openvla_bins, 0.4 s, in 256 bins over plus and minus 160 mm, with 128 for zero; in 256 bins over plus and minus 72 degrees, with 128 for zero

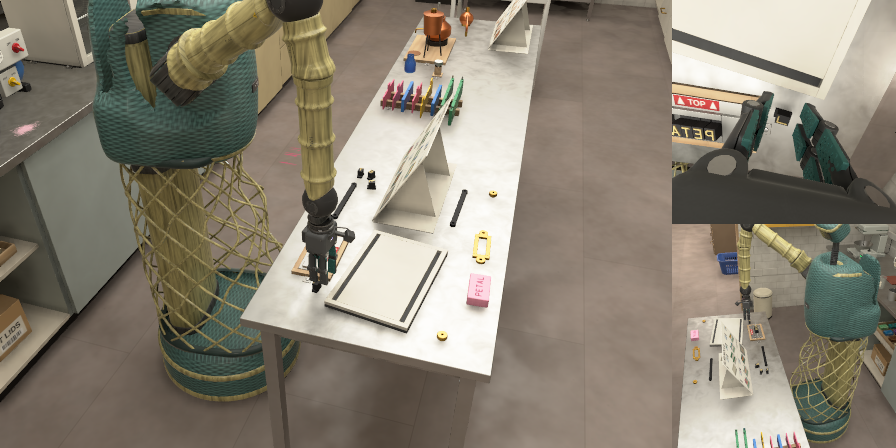R -34 125 1640, 2 80 60, -42 55 -72, 38. Base. Camera 1149, -1 -80 -60

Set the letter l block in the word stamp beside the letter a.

128 131 129 128 128 128 88 128 128 128
